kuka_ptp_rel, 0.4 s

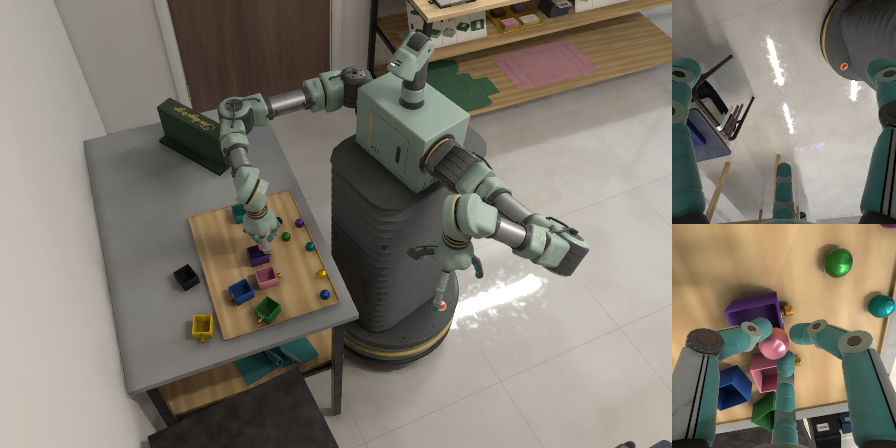R joints 90 22 -92 94 -121 109 95, 490 -69 79, -8 -1 -100, -53 85 3, 23, tips 0 -21 147, 12 7 143, -20 13 147. L joints 149 79 -112 116 -133 160 -119, 300 428 309, 0 0 -100, 0 -100 0, 142, tips 0 82 147, 71 -41 147, -71 -41 147. Torso joints 284. Base. Camera 974 855 1467, -39 -48 -79, -78 62 1

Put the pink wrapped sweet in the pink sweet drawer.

R: PTP_REL {A1 -2.42, A2 -9.78, A3 1.17, A4 -14.34, A5 -2.03, A6 -0.61, A7 10.15}
R: GRIP(8.3)
R: SET_middle({middle_x -0.5, middle_y -0.5, middle_z 1.0})
L: PTP_REL {A1 -0.07, A2 -0.10, A3 0.17, A4 0.12, A5 0.14, A6 0.00, A7 0.24}
